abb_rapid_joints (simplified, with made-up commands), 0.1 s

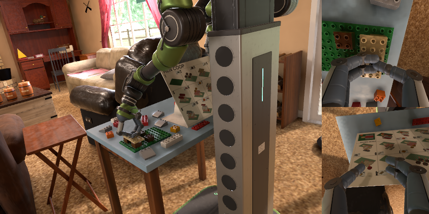R joints -4 -38 140 -41 -102 -94, 217 -281 291, 0 0 -100, 0 100 0, 43, tips 0 -31 145, 12 29 147, -12 29 147. L joints -2 -27 90 -44 -69 -72, 232 286 35, 0 1 -100, 6 100 1, 0, tips 0 4 126, 12 -2 128, -12 -2 128. Torso joints 797. Base. Camera -550 734 462, 74 -59 -33, -65 -75 -13
T_ROB_R: MoveAbsJ [-4.5,-38.5,140.2,-40.9,-101.9,-94.5], v10, fine, tool0;
T_ROB_R: g_MoveTo 42.9;
T_ROB_R: Set_thumb [0.0,-30.7,145.3];
T_ROB_R: Set_index [11.5,29.3,146.6];
T_ROB_R: Set_middle [-11.5,29.3,146.6];
T_ROB_L: MoveAbsJ [-2.4,-27.1,89.7,-43.9,-69.1,-72.2], v10, fine, tool0;
T_ROB_L: g_MoveTo 0.0;
T_ROB_L: Set_thumb [0.0,4.0,126.5];
T_ROB_L: Set_index [11.5,-2.0,127.7];
T_ROB_L: Set_middle [-11.5,-2.2,127.6];
Set_torso [797.0];
Set_base [0.0,0.0,0.0];

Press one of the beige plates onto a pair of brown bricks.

T_ROB_R: MoveAbsJ [-4.9,-38.3,140.2,-41.0,-102.4,-94.3], v20, fine, tool0;
T_ROB_R: g_MoveTo 43.4;
T_ROB_R: Set_thumb [0.0,-30.9,145.4];
T_ROB_R: Set_index [11.5,29.6,146.7];
T_ROB_R: Set_middle [-11.5,29.7,146.7];
T_ROB_L: MoveAbsJ [-2.2,-26.2,86.6,-44.5,-67.5,-70.7], v150, fine, tool0;
T_ROB_L: Set_thumb [0.0,-1.1,123.1];
T_ROB_L: Set_index [11.5,2.9,126.7];
T_ROB_L: Set_middle [-11.5,2.2,126.5];
Set_base [0.2,0.0,0.0];
